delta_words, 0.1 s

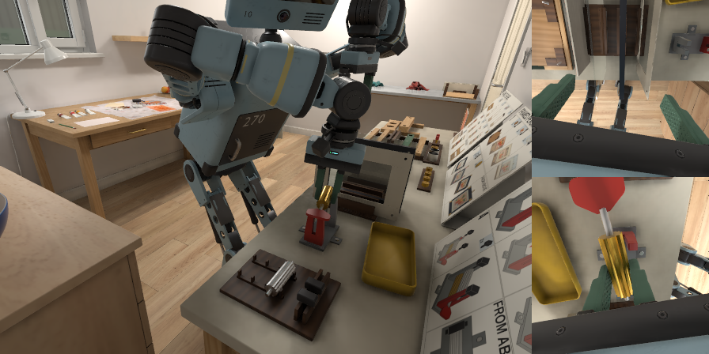R 139 297 560, -6 100 3, -93 -7 35, 23. L 235 134 781, 0 100 0, -69 0 -72, 110. Base. Camera 421, 1 42 91, 100 -3 0

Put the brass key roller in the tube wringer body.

R right 8 down 5 away 27 cw 9 close 23 L up 1 B500500500
